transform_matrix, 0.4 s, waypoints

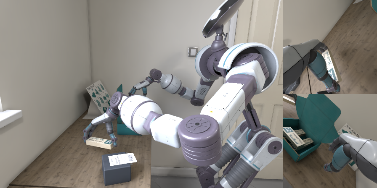R 557 -439 925, 17 -2 -98, 95 25 16, 61, tips 22 17 154, 30 99 154, 6 99 154. L 753 138 860, 8 16 -98, -91 41 -1, 119, tips 23 27 144, 30 -135 149, 6 -133 154. Base. Camera 575 1047 1333, -3 -97 -24, -100 3 1
right matrix: -0.242 0.955 0.172 0.557 0.968 0.249 -0.017 -0.439 -0.059 0.162 -0.985 0.925; gripper: 0.061; thumb: 0.022 0.017 0.154; index: 0.030 0.099 0.154; middle: 0.006 0.099 0.154
left matrix: -0.398 -0.914 0.077 0.753 -0.901 0.405 0.156 0.138 -0.173 -0.007 -0.985 0.860; gripper: 0.119; thumb: 0.023 0.027 0.144; index: 0.030 -0.135 0.149; middle: 0.006 -0.133 0.154
base: 0.000 0.000 0.000

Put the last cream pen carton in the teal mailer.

right matrix: -0.242 0.955 0.171 0.557 0.968 0.249 -0.018 -0.439 -0.060 0.161 -0.985 0.925; gripper: 0.062
left matrix: -0.643 -0.758 0.110 0.655 -0.747 0.652 0.128 0.082 -0.169 -0.001 -0.986 0.875; thumb: 0.021 0.026 0.144; index: 0.030 -0.133 0.150; middle: 0.006 -0.124 0.156
